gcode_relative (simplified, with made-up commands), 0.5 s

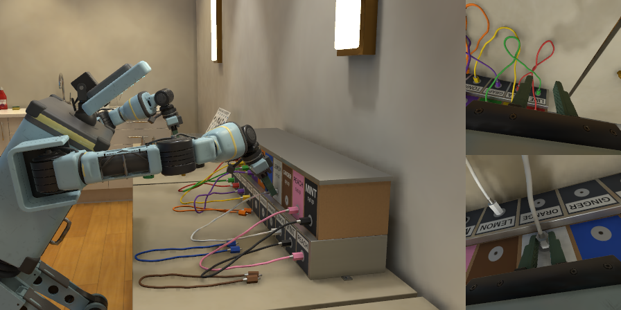R 730 -98 152, 48 0 -88, -1 100 0, 19. L 473 484 231, 27 0 -96, -1 100 -1, 38. Base. Camera 309 -1543 557, 19 96 -19, 98 -20 -1

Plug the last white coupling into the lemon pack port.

T1 G91 G1 X-18.3 Y0.5 Z0.5 A0.0 B0.0 C0.0 S0.3
M100 (base) 1.3 0.2 0.1
